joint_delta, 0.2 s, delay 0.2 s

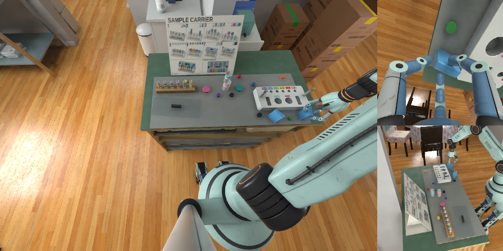R joints 55 38 91 9 47 -48, 297 -451 903, 0 0 -100, 97 -22 -1, 35, tips 0 -26 147, 22 13 147, -22 13 147. Torso joints 270. Base. Camera 29 207 1493, 36 -2 -93, -4 -100 0

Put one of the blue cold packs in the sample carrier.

R497516506503477497500t500500500i500500500m500500500 B500500500
